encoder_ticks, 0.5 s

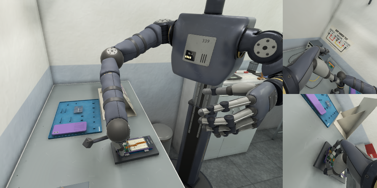R joints 74 5 -113 61 -84 101 -8, 465 -92 30, -21 9 -97, -48 -88 2, 30, tips 17 17 109, 16 78 108, 7 45 62, -10 43 56, -22 41 51. L joints 3 44 13 139 58 -57 83, 471 202 385, 35 -88 -32, -93 -37 -1, 96, tips 15 12 123, 21 -106 124, 4 -106 125, -13 -107 122, -28 -104 102. Torso joints 814. Base. Camera 805 311 555, -67 -60 -45, -69 73 5
2896,2108,768,2740,1098,3193,1958,30,17,17,109,16,78,108,7,45,62,-10,43,56,-22,41,51,2077,2550,2193,3632,2712,1400,2987,96,15,12,123,21,-106,124,4,-106,125,-13,-107,122,-28,-104,102,814,0,0,2048

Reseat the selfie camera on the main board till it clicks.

2896,2110,768,2743,1098,3193,1959,15,17,41,98,20,55,98,7,45,63,-10,43,56,-22,41,51,2078,2550,2191,3633,2710,1398,2989,96,15,12,123,21,-106,124,4,-106,125,-13,-107,122,-28,-104,102,814,0,0,2048
